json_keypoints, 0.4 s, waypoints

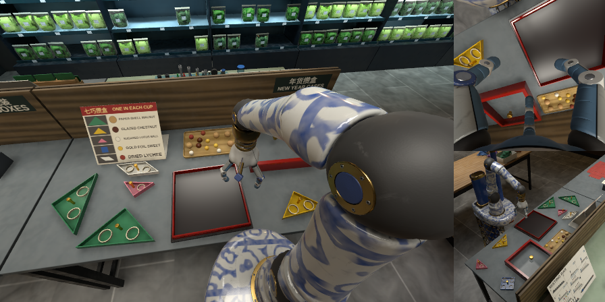R 370 77 217, 0 -1 -100, 72 69 -1, 98, tips 0 -61 147, 47 27 147, -47 27 147. Base. Camera 17 147 750, 65 -3 -76, -5 -100 0
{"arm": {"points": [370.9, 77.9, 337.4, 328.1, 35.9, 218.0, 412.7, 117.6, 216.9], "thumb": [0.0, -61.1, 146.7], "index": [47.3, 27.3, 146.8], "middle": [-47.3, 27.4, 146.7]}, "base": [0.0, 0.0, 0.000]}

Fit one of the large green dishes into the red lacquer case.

{"arm": {"points": [375.6, 170.9, 283.4, 344.7, 140.9, 163.4, 407.5, 200.5, 163.5], "thumb": [0.0, -48.0, 146.8], "index": [31.4, 17.9, 146.8], "middle": [-31.4, 17.9, 146.8]}}
